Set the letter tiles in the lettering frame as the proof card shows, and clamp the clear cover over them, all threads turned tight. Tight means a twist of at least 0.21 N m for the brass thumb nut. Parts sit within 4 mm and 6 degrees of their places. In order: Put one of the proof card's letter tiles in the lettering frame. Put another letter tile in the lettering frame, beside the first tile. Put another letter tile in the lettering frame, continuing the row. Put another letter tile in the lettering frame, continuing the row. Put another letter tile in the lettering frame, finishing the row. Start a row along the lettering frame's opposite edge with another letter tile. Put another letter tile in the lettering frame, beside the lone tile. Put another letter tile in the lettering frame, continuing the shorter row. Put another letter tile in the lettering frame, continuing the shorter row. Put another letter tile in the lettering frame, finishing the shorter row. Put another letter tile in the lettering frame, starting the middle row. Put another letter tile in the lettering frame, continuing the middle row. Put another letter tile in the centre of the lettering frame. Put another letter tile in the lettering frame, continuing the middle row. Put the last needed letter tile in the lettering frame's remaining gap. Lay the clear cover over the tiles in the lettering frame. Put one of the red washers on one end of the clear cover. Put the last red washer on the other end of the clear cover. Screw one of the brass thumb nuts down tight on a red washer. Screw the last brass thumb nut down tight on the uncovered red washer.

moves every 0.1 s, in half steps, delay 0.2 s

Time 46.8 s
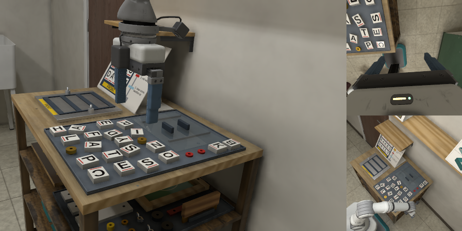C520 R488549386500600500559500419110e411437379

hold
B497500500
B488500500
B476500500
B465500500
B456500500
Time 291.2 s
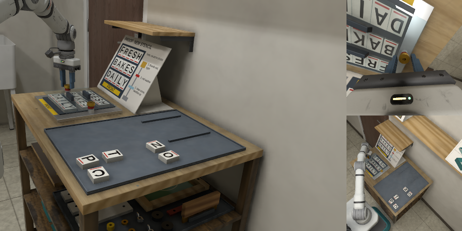C520 R392596573500600500410500543035e388500488

hold
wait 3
R500498500500528500500
R500498500500560500500
R500498500500588500500
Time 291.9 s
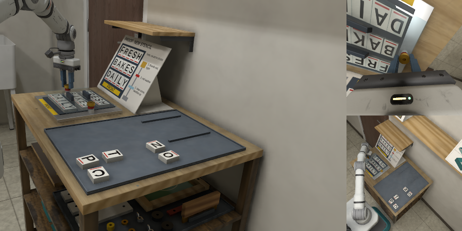C520 R392596573500600500410500543029e388500488

R500498500502606501500
R500498500502616501500
R500498500500618500500
R500498500500618500500
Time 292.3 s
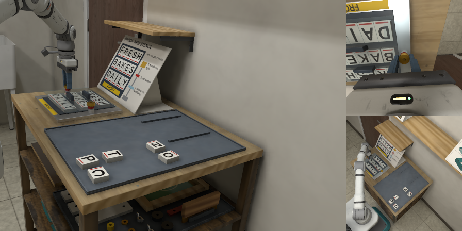C520 R392596573500600500447500585029e388500488

R500498500500618500500
R500498500500618500500
R500498500500620500500
R500498500500620500500
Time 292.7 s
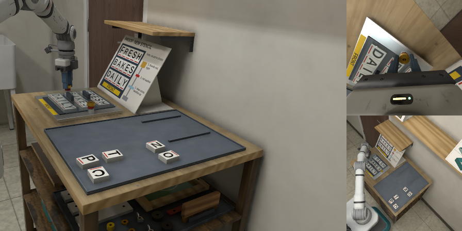C520 R392596573500600500527500596029e388500488

R500500500500618500500
R500500500500618500500
R500500500500618500500
R500500500500618500500
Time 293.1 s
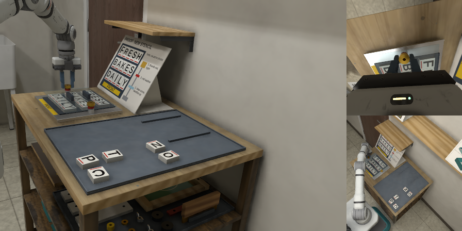C520 R392596573500600500590500543029e388500488

R500500500500618500500
R500500500501618498500
R500500500501618498500
R500500500500618500500
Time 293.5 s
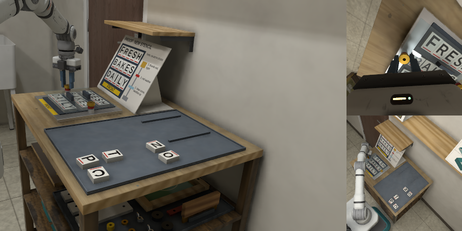C520 R392596573500600500592500462029e389501488

R500500500502618501500
R500500500502620501500
R500500500500620500500
R500500500500618500500
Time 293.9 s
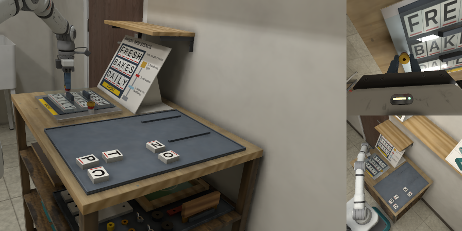C520 R392596573500600500533500406029e388500488

R500500500500618500500
R500500500500618500500
R500500500500614500500
R500500500500592500500
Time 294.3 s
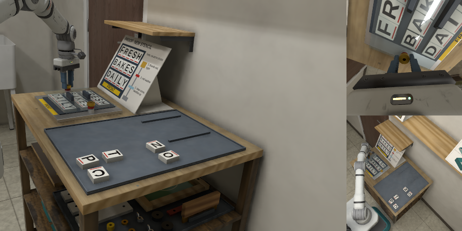C520 R392596573500600500451500413029e388500488

R500500500500566500500
R500500500500536500500
hold
hold
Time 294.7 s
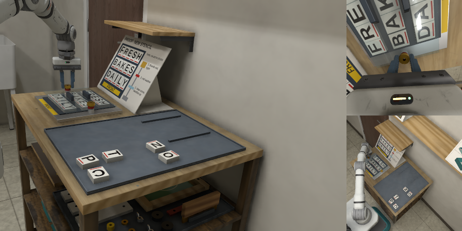C520 R392596573500600500408500461029e389501488

hold
R500498500500500500510
R500498500500500500509
hold
R500500500
